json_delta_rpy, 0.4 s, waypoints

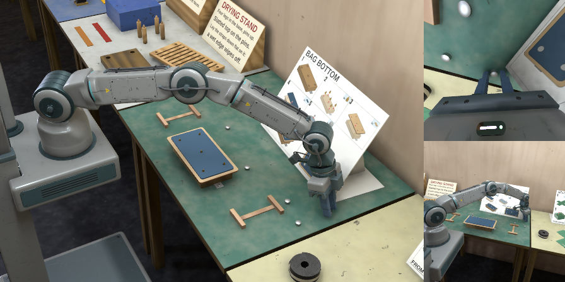R 618 -524 17, 12 -24 -96, 89 46 0, 25. Base. Camera -190 -1349 1090, 38 70 -60, 88 -48 0

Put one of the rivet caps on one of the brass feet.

{"arm": {"position": {"x": -0.2, "y": 0.0, "z": -0.5}, "grip": 0.00}}
